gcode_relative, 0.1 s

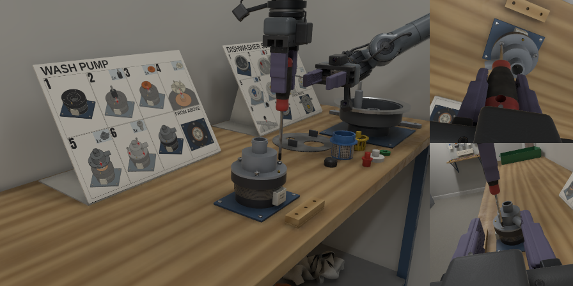R 416 -186 217, 0 100 -6, 100 0 0, 46. L 400 -1 236, -1 0 -100, -15 99 0, 33. Base. Camera -4 689 374, 61 -73 -31, -77 -64 0

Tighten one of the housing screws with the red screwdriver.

T2 G91 G1 X-0.6 Y0.3 Z-0.1 A0.0 B0.0 C12.3 S0.0
